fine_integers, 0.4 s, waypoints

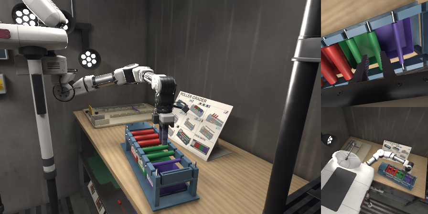R 514 -528 169, 0 -1 -100, -26 -97 1, 26. Base. Camera 95 -1160 516, 52 81 -27, 85 -53 4
51447,-52823,16907,31053,-4071,77,2610,0,0,0

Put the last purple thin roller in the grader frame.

56214,-38597,18318,30465,-7365,-10,2610,-3,7,-1
